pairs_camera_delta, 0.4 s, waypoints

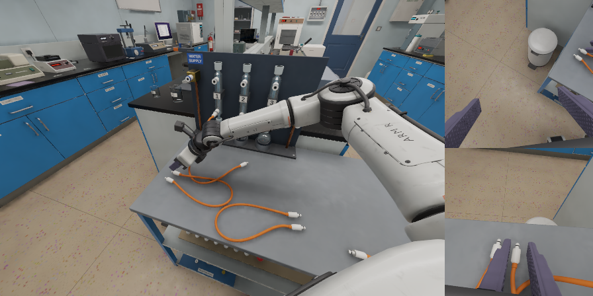R -185 65 603, -62 40 68, 39 -59 71, 27. L -408 27 183, -16 45 88, 93 -23 29, 128. Base. Head -22 39. Camera 500, 0 -77 -64

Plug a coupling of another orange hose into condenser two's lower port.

R: position x=-2 y=+39 z=+32 rotation rx=-0.4 ry=+0.6 rz=+0.5 | base forward=+0 left=+0 turn_left=+0.0
